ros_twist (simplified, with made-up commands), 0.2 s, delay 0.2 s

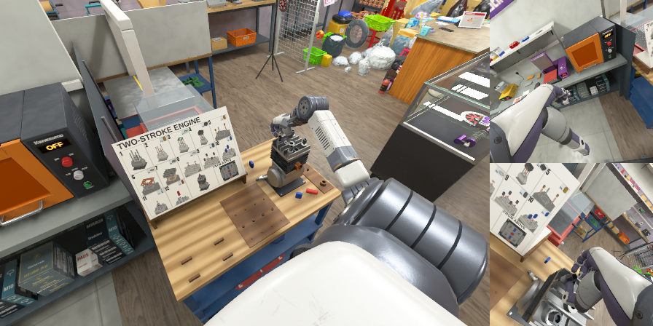R 488 -616 241, -1 -1 -100, 99 -11 -1, 10, tips 17 29 106, 18 65 108, 6 44 74, -10 40 66, -21 39 60. L 395 466 515, 0 -17 -98, -100 -1 0, 96, tips 15 12 123, 21 -106 124, 4 -106 125, -13 -107 122, -28 -104 102. Base. Head -44 47. Camera 107 -55 816, 49 -48 -73, -70 -72 0

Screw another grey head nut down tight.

right_twist: {linear: {x: 0.003, y: 0.003, z: 0.003}, angular: {x: 0.02, y: -0.02, z: 1.94}}
right_gripper: {position: 0.010}
right_thumb: {thumb_x: 0.000, thumb_y: 0.000, thumb_z: 0.000}
right_index: {index_x: 0.000, index_y: 0.000, index_z: 0.000}
right_middle: {middle_x: 0.000, middle_y: 0.000, middle_z: 0.000}
right_ring: {ring_x: 0.000, ring_y: 0.000, ring_z: 0.000}
right_little: {little_x: 0.000, little_y: 0.000, little_z: 0.000}
left_twist: {linear: {x: 0.000, y: 0.000, z: 0.000}, angular: {x: 0.00, y: 0.00, z: 0.00}}
left_gripper: {position: 0.096}
left_thumb: {thumb_x: 0.000, thumb_y: 0.000, thumb_z: 0.000}
left_index: {index_x: 0.000, index_y: 0.000, index_z: 0.000}
left_middle: {middle_x: 0.000, middle_y: 0.000, middle_z: 0.000}
left_ring: {ring_x: 0.000, ring_y: 0.000, ring_z: 0.000}
left_little: {little_x: 0.000, little_y: 0.000, little_z: 0.000}
cmd_vel: {linear: {x: 0.000, y: 0.000}, angular: {z: 0.00}}
head: {pan: 0.00, tilt: 0.00}
